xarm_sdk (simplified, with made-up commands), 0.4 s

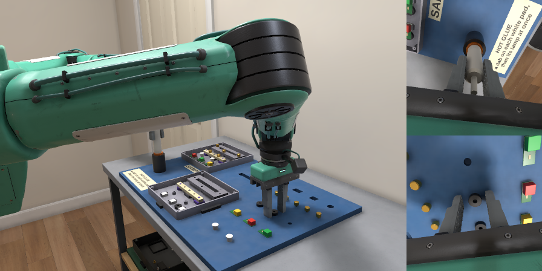R 642 -214 27, 0 0 -100, -100 -3 0, 33. L 518 210 136, 1 -1 -100, -98 -17 0, 23. Base. Camera 156 -785 438, 45 85 -28, 87 -48 -5
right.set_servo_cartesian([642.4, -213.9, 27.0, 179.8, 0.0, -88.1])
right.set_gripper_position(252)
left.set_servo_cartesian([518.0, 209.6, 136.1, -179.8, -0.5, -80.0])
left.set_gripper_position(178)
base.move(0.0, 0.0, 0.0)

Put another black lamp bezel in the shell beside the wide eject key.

right.set_servo_cartesian([641.9, -213.5, 27.0, 179.8, 0.0, -88.1])
right.set_gripper_position(0)
left.set_servo_cartesian([518.0, 209.7, 136.2, -179.7, -0.6, -80.0])
left.set_gripper_position(1)
base.move(-0.1, 0.0, 0.0)
